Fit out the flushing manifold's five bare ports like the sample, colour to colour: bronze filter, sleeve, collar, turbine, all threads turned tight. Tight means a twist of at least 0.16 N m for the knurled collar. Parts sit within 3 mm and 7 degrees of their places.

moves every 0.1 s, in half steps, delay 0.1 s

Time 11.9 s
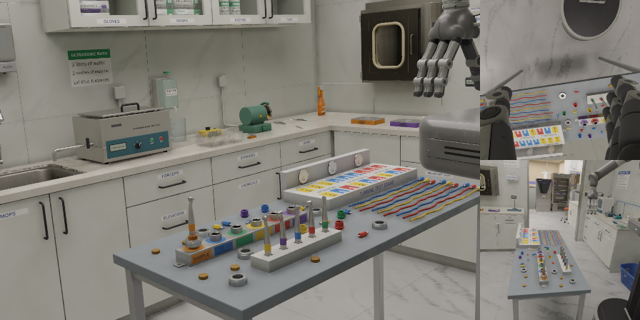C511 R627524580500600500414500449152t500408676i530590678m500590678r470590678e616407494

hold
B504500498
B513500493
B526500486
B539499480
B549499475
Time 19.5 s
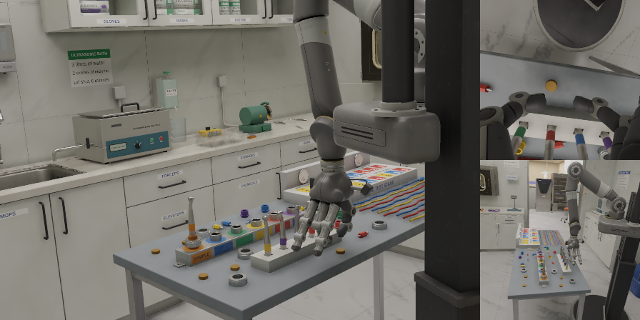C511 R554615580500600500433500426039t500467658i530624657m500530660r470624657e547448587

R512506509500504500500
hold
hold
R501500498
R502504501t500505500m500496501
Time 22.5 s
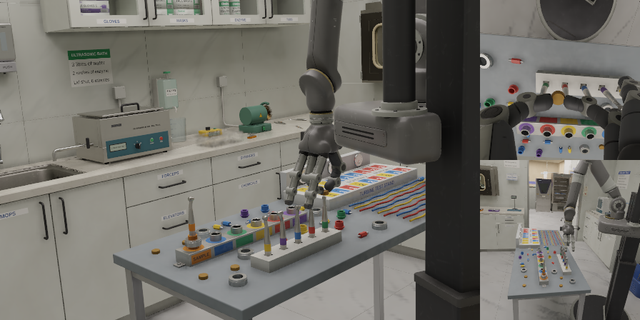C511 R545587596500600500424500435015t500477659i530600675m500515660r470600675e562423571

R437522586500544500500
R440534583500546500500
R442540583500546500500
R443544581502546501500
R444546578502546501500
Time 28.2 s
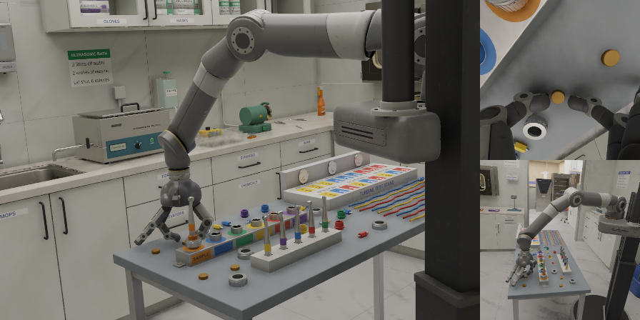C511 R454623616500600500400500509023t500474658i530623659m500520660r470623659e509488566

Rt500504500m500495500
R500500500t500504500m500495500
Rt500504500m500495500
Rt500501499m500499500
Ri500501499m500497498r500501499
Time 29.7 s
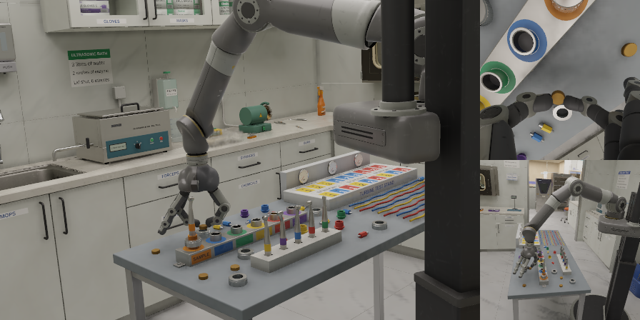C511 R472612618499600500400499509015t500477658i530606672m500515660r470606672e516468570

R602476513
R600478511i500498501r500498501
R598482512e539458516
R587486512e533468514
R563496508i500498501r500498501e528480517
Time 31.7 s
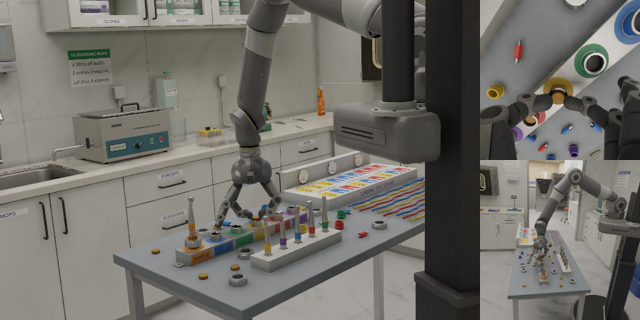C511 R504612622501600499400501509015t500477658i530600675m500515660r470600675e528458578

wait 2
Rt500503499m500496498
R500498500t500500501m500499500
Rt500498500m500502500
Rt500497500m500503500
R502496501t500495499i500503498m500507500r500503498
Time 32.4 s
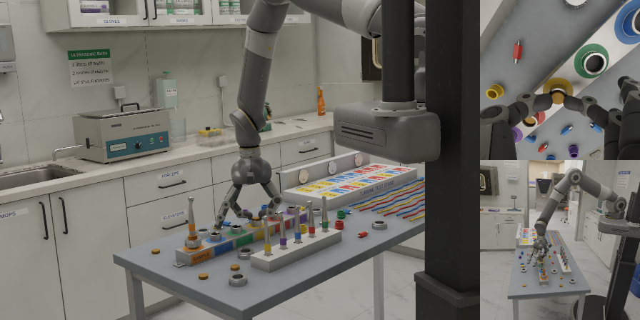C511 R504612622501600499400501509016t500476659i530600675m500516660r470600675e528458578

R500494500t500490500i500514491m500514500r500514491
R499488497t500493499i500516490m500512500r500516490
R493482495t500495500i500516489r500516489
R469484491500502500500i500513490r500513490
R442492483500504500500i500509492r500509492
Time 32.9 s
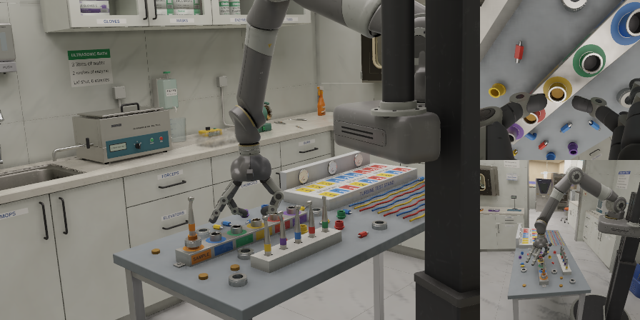C511 R502609621501600499400501510038t500468658i530616664m500529660r470616664e527456576

R416500474500506500500i500506495r500506495
R398506470502508501500
R395510468501510503500
R395510468499510502500i500501499r500501499
R395510468500510500500
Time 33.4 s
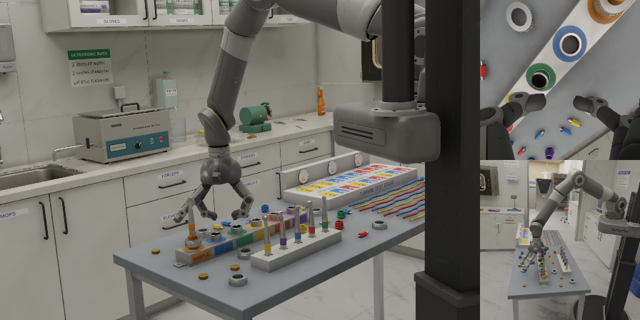C511 R477610614500600500401500517039t500467658i530624657m500530660r470624657e515465566

R395512468502508501500e454554456
R395514468501508503500e459560460
R396516469499508502500
R402516471499508502500
R410518474501508503500
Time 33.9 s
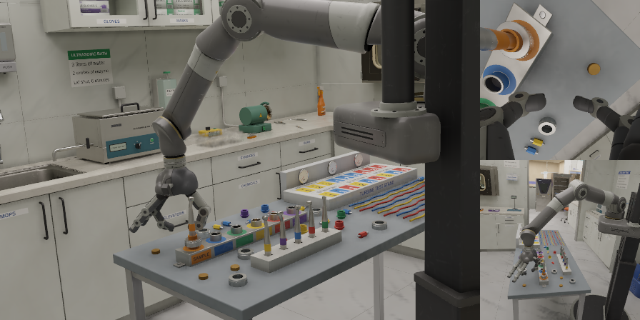C511 R448613605501600499403501525039t500467658i530625657m500530660r470625657e505483556

R435518481501506503500
R462516488501504503500
R484510496
hold
hold
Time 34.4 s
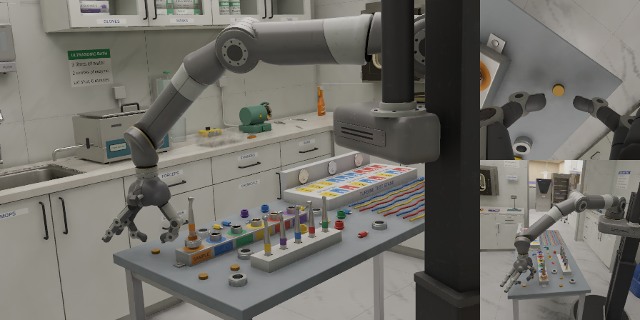C511 R435617601500600500405500530039t500467658i530625657m500530660r470625657e502493554

hold
R501512503t500506500m500495500
R501524503
R502526501m500495500
R500520500t500503500m500495500
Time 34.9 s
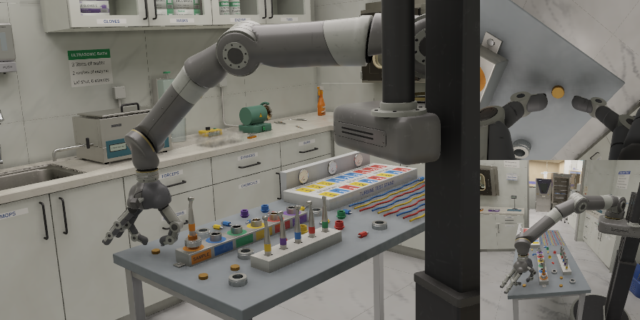C511 R435621601500600500404500530031t500472658i530625657m500526660r470625657e503497555

R500512500500500500500t500502500m500495500
R500508500t500503500m500495500
Rt500503499m500495500
R502502501t500504499m500495500
Rt500504500m500495500
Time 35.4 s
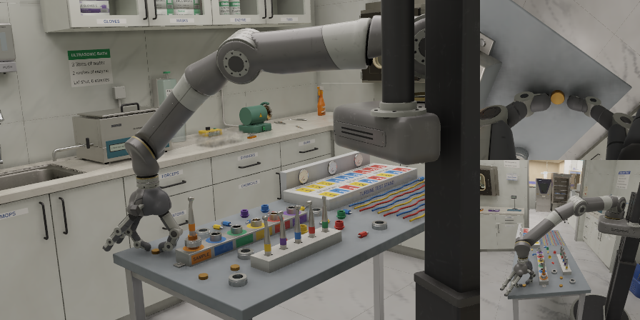C511 R435623601500600500404500530021t500475658i530625657m500519660r470625657e503499555

Rt500504500m500495500
Rt500504500m500495500
Rt500500499m500499500
R500498500t500501498i500497502m500496497r500497502
R500496500t500503498i500493506m500494496r500493506
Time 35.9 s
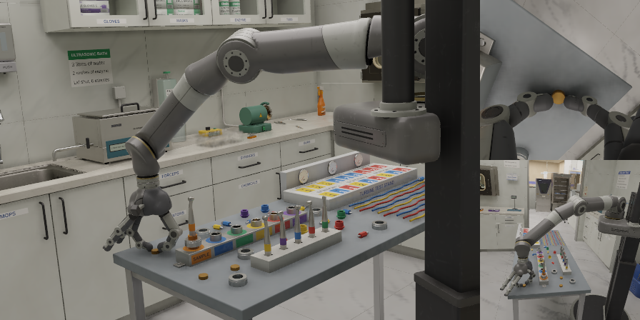C511 R435623601500600500404500530015t500478658i530625657m500516661r470625657e503499555

R500484500t500504498i500493506m500493496r500493506
R504470499i500492506r500492506
R520456497500502500500t500506497i500492506m500492496r500492506
R542448496500504500500i500492506r500492506
R567452492500506500500i500492505r500492505
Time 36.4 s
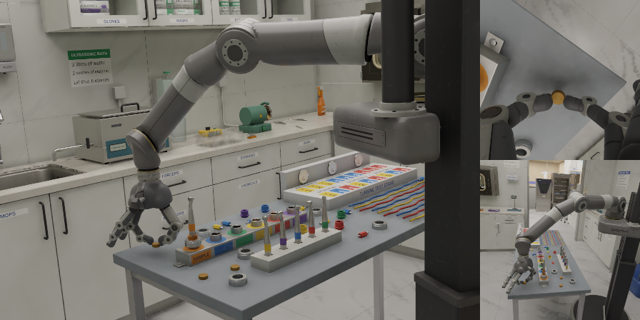C511 R438616601500600500405500531015t500477658i530614665m500515660r470614665e503485554

R589464490498508499500i500492505r500492505
R600472489499508497500i500492505r500492505e522412491
R602478488499510497500i500492505r500492505
R600484487501510498500i500492504r500492504
R594488492501508498500i500493504r500493504
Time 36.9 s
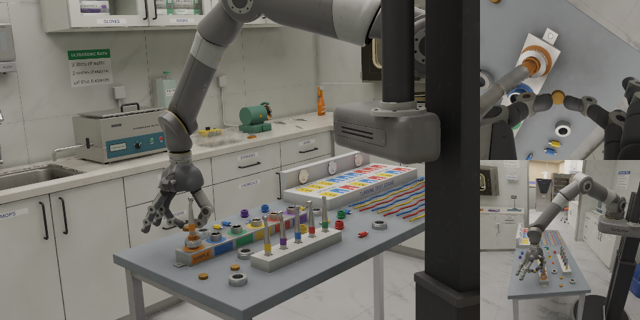C511 R463607598499600500408499538015t500477658i530602673m500515660r470602673e510461553

R570498494499508497500
R540506495i500496502r500496502
R518508498499502497500
hold
hold
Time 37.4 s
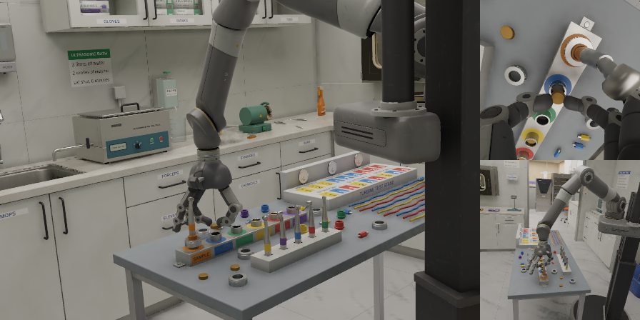C511 R476607597500600500409500542015t500477658i530595677m500515660r470595677e513457555

hold
R498502499498500495500
R497506501496502492500
R499510502
R500512500
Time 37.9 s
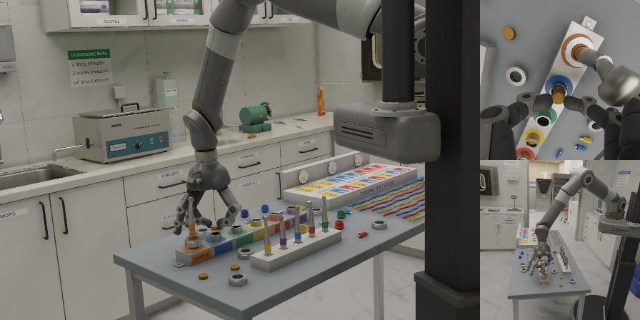C511 R476609597504600498410504543015t500477658i530594677m500515660r470594677e512459554

R500512500
R500512500
R500510500
R500506500
hold
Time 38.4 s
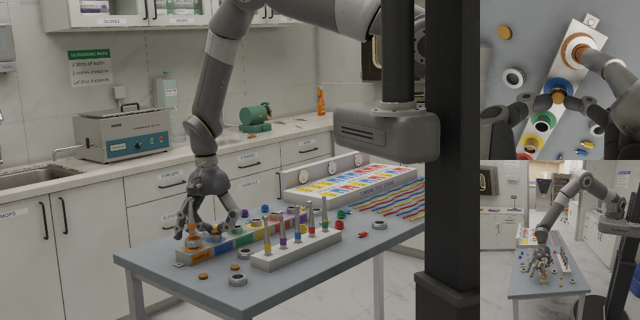C511 R476612597504600498410504543015t500477658i530594677m500515660r470594677e511462555

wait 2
Rt500503498m500496498
R502498501t500500499m500499500
Rt500498500m500502500
Rt500497500m500503500
R500498500t500495500i500502499m500506500r500502499
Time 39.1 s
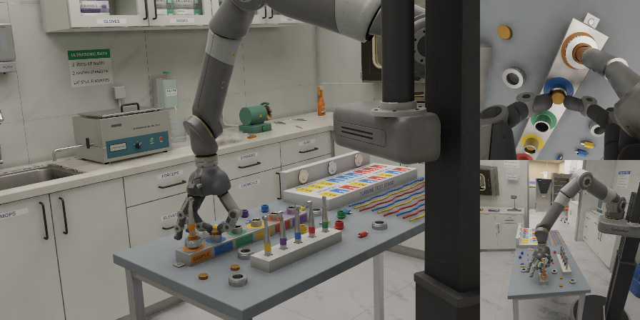C511 R476612597504600498410504543016t500476658i530594677m500516660r470594677e511461555

R500492500t500489501i500516492m500514500r500516492
R500480500t500492501i500520488m500512500r500520488
R500464500501498503500t500495500i500521487r500521487
R499436496i500516488r500516488
R500410489499498502500i500511491r500511491e524434468
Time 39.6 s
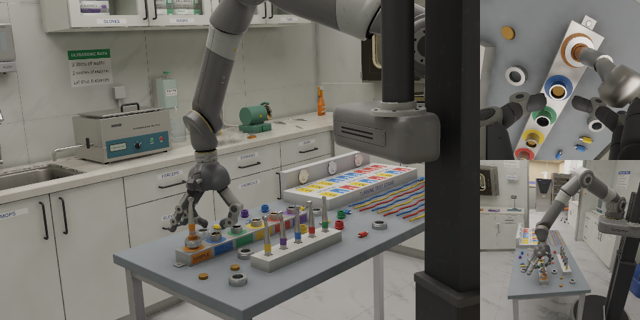C511 R476605597502600499409503542038t500468658i530616664m500529660r470616664e514454553

R497398478499496502500
R495402460501496503500i500505496r500505496
R492424435502496501500
R488450410500494500500t500501500
R484486396500494500500i500501499r500501499
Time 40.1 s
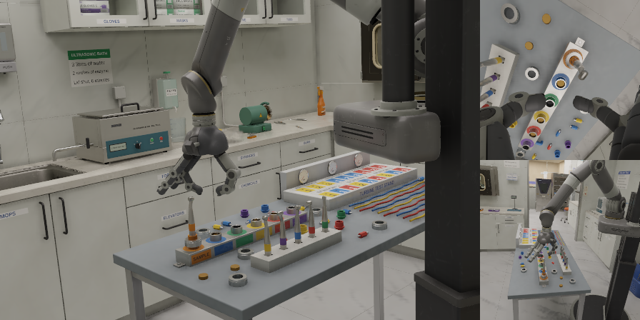C511 R475581585500600500408500539039t500467658i530624658m500530660r470624658e522436539

R484516396501494498500
R486546403499494497500
R488568417498494499500
R491586437500494500500
R495598456e454564492
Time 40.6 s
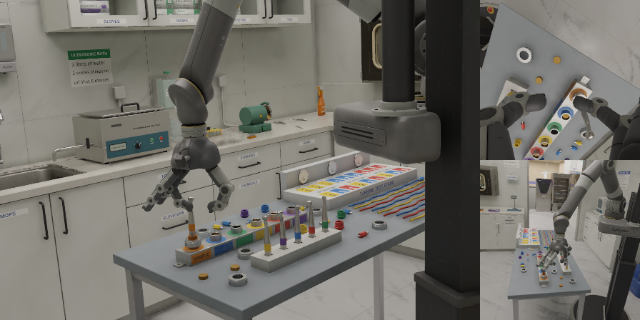C511 R471591559500600500406500534039t500468658i530625657m500530660r470625657e515442529

R497602473499496502500e456570505
R498596487499494502500
R499572496
R500544500499498502500
R500520500
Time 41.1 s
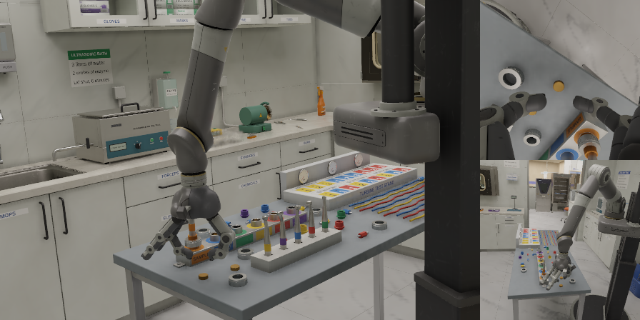C511 R470616554501600500405501530039t500468658i530625657m500530660r470625657e506458531

hold
hold
hold
hold
hold
R500514500t500505500m500495500
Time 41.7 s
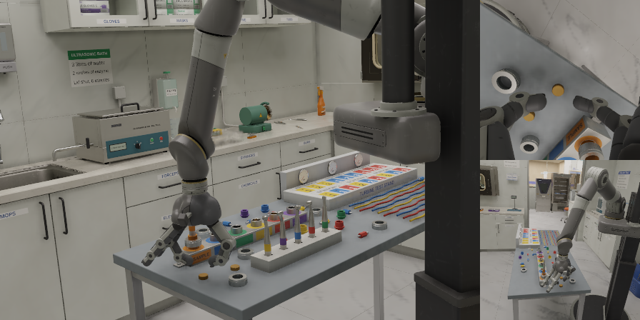C511 R470617554500600500405500530039t500468658i530625657m500530660r470625657e505458532

R500526500
R502526501m500495500
R500520500t500503500m500495500
R500512500t500503500m500495500
R502508501m500495500
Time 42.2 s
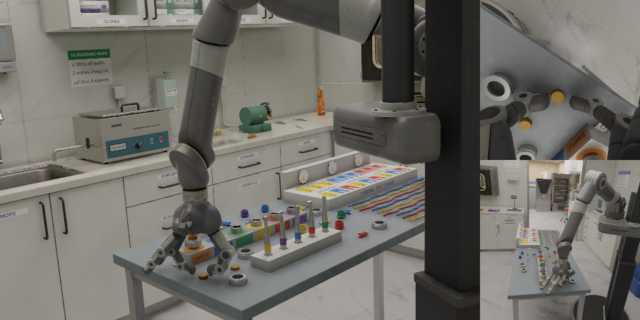C511 R470623554500600500405500530026t500473658i530625657m500523660r470625657e504463533

Rt500503500m500495500
R500502500t500504500m500495500
Rt500504500m500495500
Rt500504499m500495500
Rt500504499m500495500
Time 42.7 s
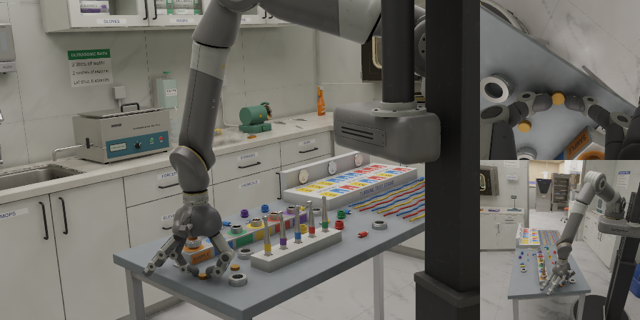C511 R470624554500600500405500530015t500477658i530625657m500516660r470625657e503464533

Rt500500499m500499499
Rt500502498i500497502m500496497r500497502
R502496501t500504497i500493506m500493495r500493506
R502484501i500493506r500493506
R499468502t500506497i500492506m500492496r500492506
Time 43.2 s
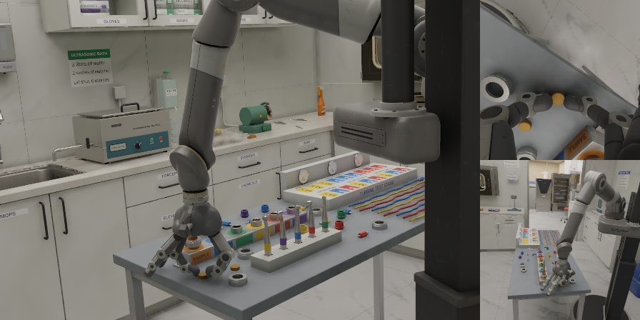C511 R470622554500600500405500530015t500477658i530619661m500515660r470619661e504462533

R499444502i500492506r500492506
R502422505i500492506r500492506
R507408511i500492505r500492505
R509402522i500492505r500492505
R512406536i500492505r500492505
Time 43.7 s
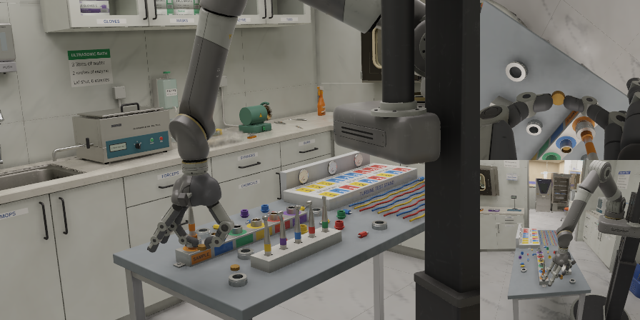C511 R471601557499600500405499530015t500477658i530607670m500515660r470607670e513445531

R518416551i500492505r500492505
R524430568e536458517
R528442580
R531456586
R532468593
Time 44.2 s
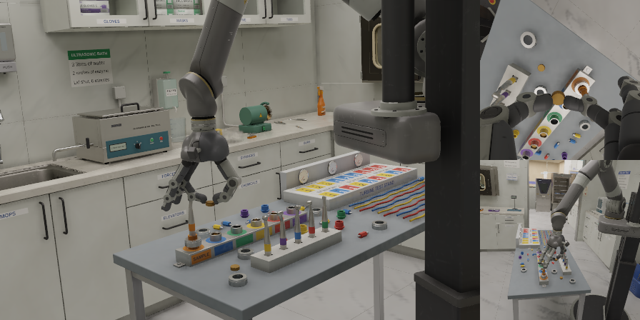C511 R478582576499600500405500530015t500477658i530599675m500515660r470599675e523434537

R535482596
R535494598
R534514593
R531536586
R524564568
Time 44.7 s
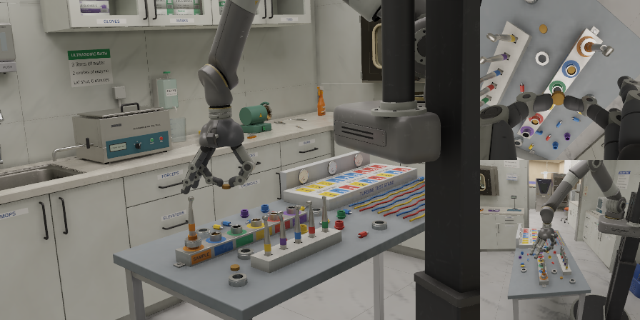C511 R487583601500600499405500530015t500477658i530599675m500515660r470599675e526437554

R516582549
R511588529
R505584515e476560532
R502564505
R500540500
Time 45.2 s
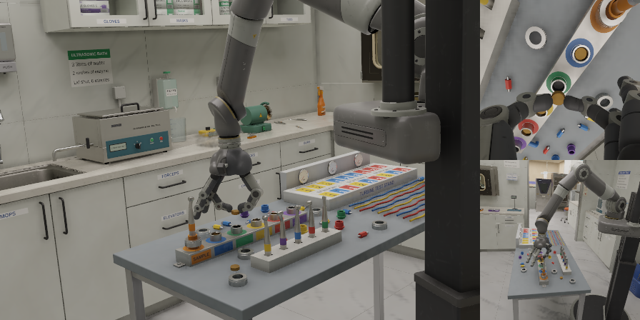C511 R490605609501600499405501530015t500477658i530599675m500515660r470599675e521453565

R501518498
hold
hold
hold
hold
hold
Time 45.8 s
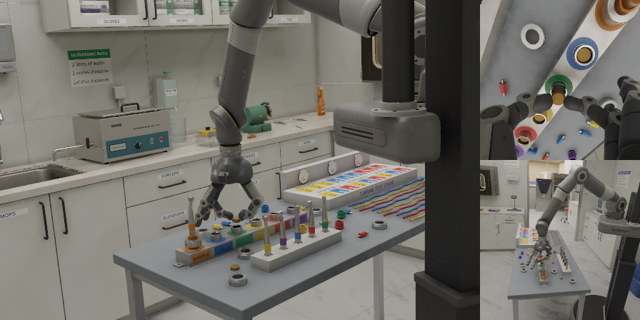C511 R490608609500600500405500530015t500477658i530599675m500515660r470599675e520455566

R498502499497500497500
R498504499496500494500
R498508499498500495500
R500512500
R502514501
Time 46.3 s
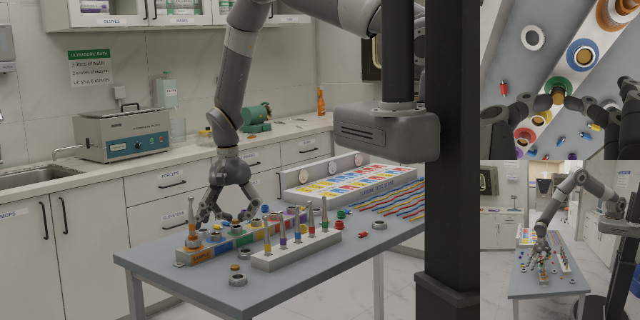C511 R490609609503600498405504530015t500477658i530599675m500515660r470599675e518458566

R502512501
R500508500
R500506500
hold
hold
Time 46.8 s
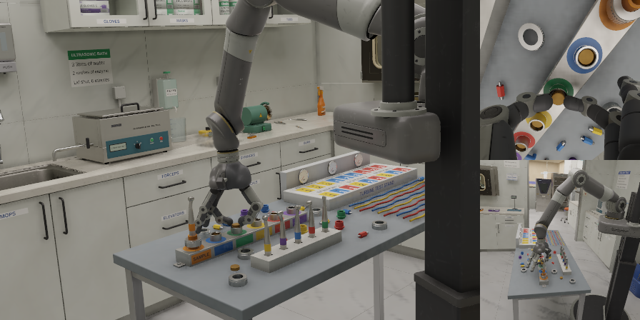C511 R490612609503600498405504530015t500477658i530599675m500515660r470599675e518459566

hold
Rt500503499m500496499
R500498500t500499500m500499500
Rt500498500m500502500
Rt500497500m500503500
R500498500t500494500i500505497m500508500r500505497
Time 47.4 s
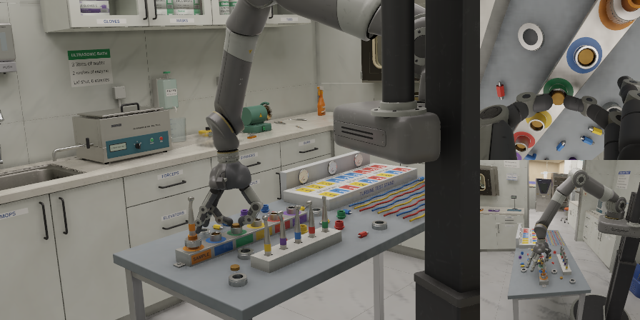C511 R490611609503600498405504530016t500476658i530599675m500516660r470599675e518459566

R502494501t500490500i500514491m500513500r500514491
R504484499500498500500t500493500i500519487r500519487
R510474495499492502500i500518487m500508500r500518487
R532472477501468503500i500513490r500513490
R556478457501440503500
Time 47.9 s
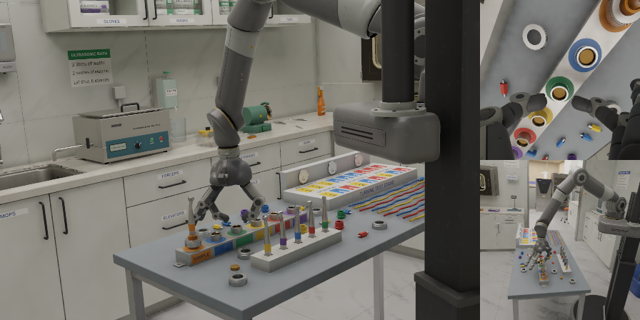C511 R492607608502600498403503524038t500468658i530619662m500529660r470619662e522453566

R567488433499424504500i500504497r500504497
R562500416499416502500i500502498r500502498
R539510404501414503500
R511516393501416503500
R480520397500426500500r500504496
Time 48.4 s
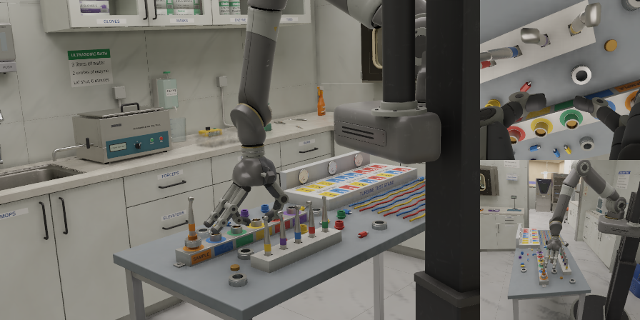C511 R506607587499600500413500450039t500467658i530621660m500530660r470621660e529443566

R454524409499442497500i500503497r500505496
R436530424499468497500i500503497
R431532439
R448530462i500503497r500501499
R472526483i500503497
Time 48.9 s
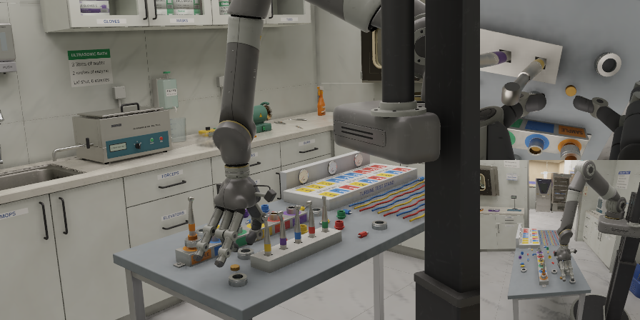C511 R491614565501600500437500422039t500467658i530619662m500530660r470625657e516451553

R489514496i500503497
Ri500503497
hold
Ri500505496
R502502501t500505500i500509492m500496500
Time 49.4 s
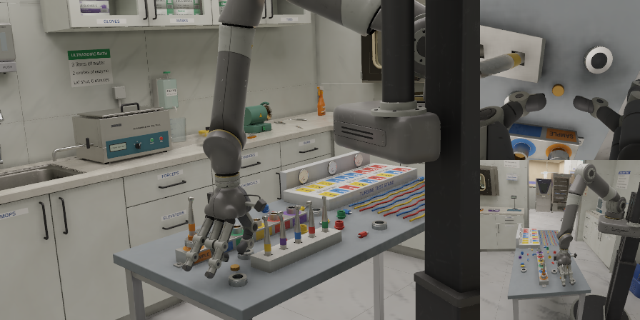C511 R489617564501600500437500423039t500467658i530616665m500530660r470625657e514453553

R502514501t500506500m500495500
R500526500m500495500
R500526500t500504500m500495500
R500520500m500495500
R500512500t500502499m500495500
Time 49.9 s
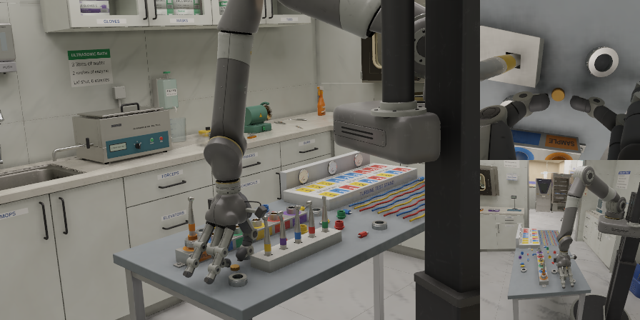C511 R489622564501600500437500423028t500473658i530620661m500524660r470625657e512458554

R500508500t500503499m500495500
R500504500t500504500m500495500
Rt500504500m500495500
Rt500504500m500495500
Rt500504500m500495500
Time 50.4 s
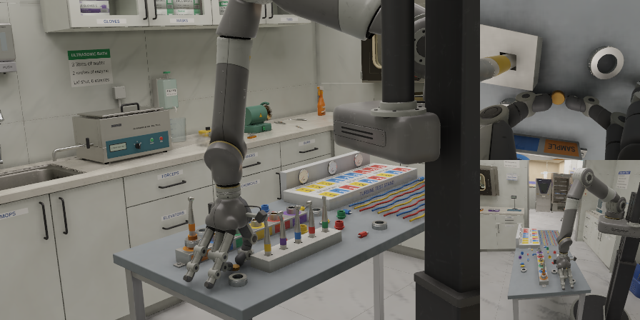C511 R489624564500600500437500423016t500477658i530620661m500517660r470625657e512459554

Rt500500499m500499499
Rt500501498i500503497m500496497r500498502
Rt500503497i500500499m500494496r500494505
R500496500t500504497i500496504m500492496r500493506
R500482500i500494505r500493506
